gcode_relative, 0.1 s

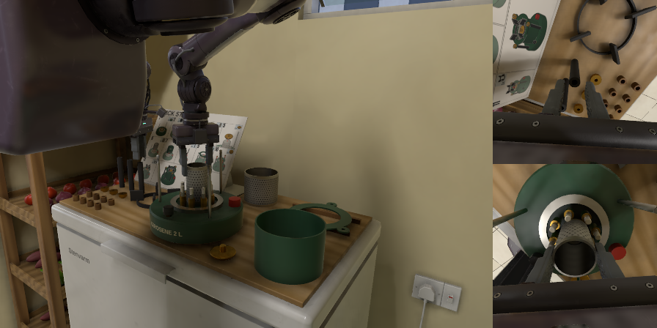R 476 47 167, 0 -1 -100, 79 -61 1, 55. L 586 357 148, 0 0 -100, -98 -22 0, 29. Base. Camera -220 -451 407, 86 44 -25, 46 -89 2

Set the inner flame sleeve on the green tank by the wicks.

T1 G91 G1 X-0.6 Y-0.5 Z-2.6 A0.0 B0.0 C0.0 S48.2
